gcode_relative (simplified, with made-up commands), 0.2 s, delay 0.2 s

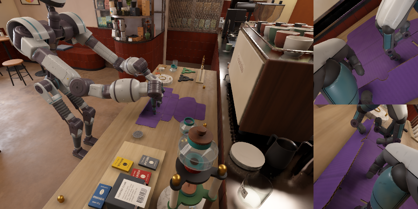R 884 -104 22, 1 0 -100, 1 100 0, 46, tips 22 13 153, 21 103 154, 9 54 89. L 836 35 49, 6 1 -100, -100 0 -6, 23, tips 25 -28 133, 25 -88 135, 8 -54 93. Base. Camera 1145 -990 693, -23 79 -57, 96 29 1

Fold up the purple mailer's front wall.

T1 G91 G1 X0.0 Y0.0 Z0.0 A0.0 B0.0 C0.0 S47.2
T2 G91 G1 X0.0 Y0.0 Z0.0 A0.0 B0.0 C0.0 S19.9
